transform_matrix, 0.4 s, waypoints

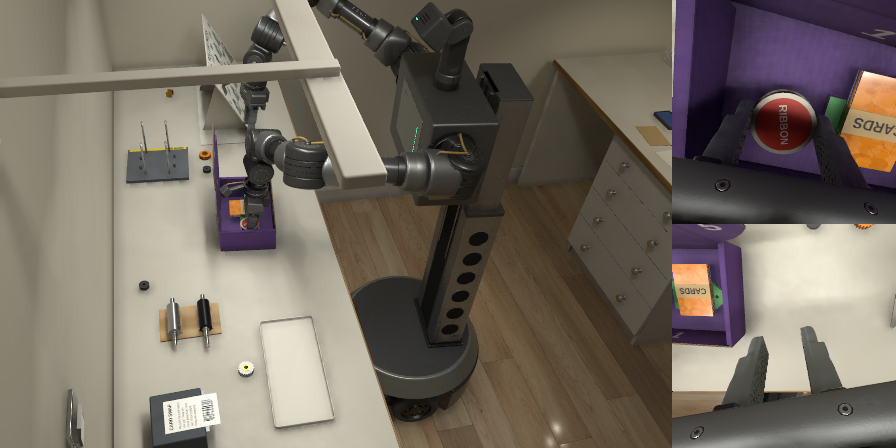R 559 -209 201, 14 11 -98, 24 -97 -7, 31. L 574 58 42, 13 0 -99, 1 -100 0, 53. Base. Camera 611 1418 1341, -15 -71 -69, -99 14 7
right matrix: 0.961 0.239 0.139 0.559 0.226 -0.968 0.106 -0.209 0.160 -0.071 -0.985 0.201; gripper: 0.031
left matrix: 0.991 0.007 0.135 0.574 0.007 -1.000 0.001 0.058 0.135 0.000 -0.991 0.042; gripper: 0.053
base: 0.000 0.000 0.000

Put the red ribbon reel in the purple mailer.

right matrix: 0.961 0.239 0.139 0.559 0.225 -0.968 0.106 -0.210 0.160 -0.071 -0.985 0.201
left matrix: 0.990 0.007 0.138 0.574 0.007 -1.000 0.000 0.058 0.138 0.001 -0.990 0.020; gripper: 0.050
